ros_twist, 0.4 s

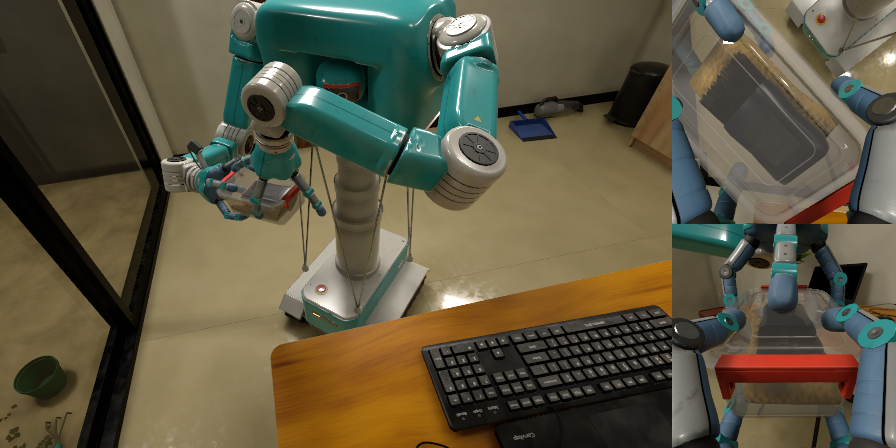R 424 1 133, -5 99 11, 67 12 -74, 78, tips 0 -46 122, 46 0 123, 0 45 123, -45 0 123. L 418 73 152, -9 -23 -97, -99 -6 10, 96, tips 0 54 123, 96 0 108, 0 -56 123, -96 0 109. Camera 804 476 565, -60 -43 -67, -54 84 -4

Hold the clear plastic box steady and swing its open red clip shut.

right_twist: {linear: {x: 0.000, y: 0.000, z: 0.000}, angular: {x: 0.00, y: 0.00, z: 0.00}}
right_gripper: {position: 0.063}
right_thumb: {thumb_x: 0.000, thumb_y: 0.000, thumb_z: 0.000}
right_index: {index_x: 0.000, index_y: 0.000, index_z: 0.000}
right_middle: {middle_x: 0.000, middle_y: 0.000, middle_z: 0.000}
right_ring: {ring_x: 0.000, ring_y: 0.000, ring_z: 0.000}
left_twist: {linear: {x: 0.000, y: 0.000, z: 0.000}, angular: {x: 0.00, y: 0.00, z: 0.00}}
left_gripper: {position: 0.075}
left_thumb: {thumb_x: 0.000, thumb_y: -0.081, thumb_z: -0.016}
left_index: {index_x: -0.011, index_y: 0.000, index_z: 0.009}
left_middle: {middle_x: 0.000, middle_y: 0.092, middle_z: -0.035}
left_ring: {ring_x: 0.015, ring_y: 0.000, ring_z: 0.013}
